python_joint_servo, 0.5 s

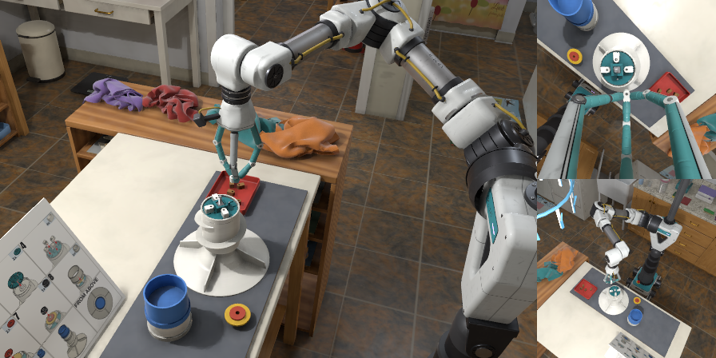R joints 124 38 -108 103 114 -87 142, 572 -156 247, 0 0 -100, 15 -99 0, 8, tips 0 -12 198, 10 6 199, -7 4 198. Torso joints 350. Base. Camera 322 717 979, 15 -76 -63, -97 -23 4
arm.servo_j([2.159, 0.659, -1.891, 1.803, 1.991, -1.517, 2.482])
arm.gripper.move(0.008)
arm.move_thumb(0.000, -0.012, 0.198)
arm.move_index(0.010, 0.006, 0.199)
arm.move_middle(-0.007, 0.004, 0.198)
torso.move(0.350)
base.move(0.000, 0.000, 0.000)

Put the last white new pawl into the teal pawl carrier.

arm.servo_j([2.107, 0.615, -1.895, 1.821, 1.951, -1.458, 2.541])
arm.gripper.move(0.000)
arm.move_thumb(0.000, 0.002, 0.194)
arm.move_index(-0.004, -0.009, 0.192)
arm.move_middle(0.001, -0.001, 0.195)
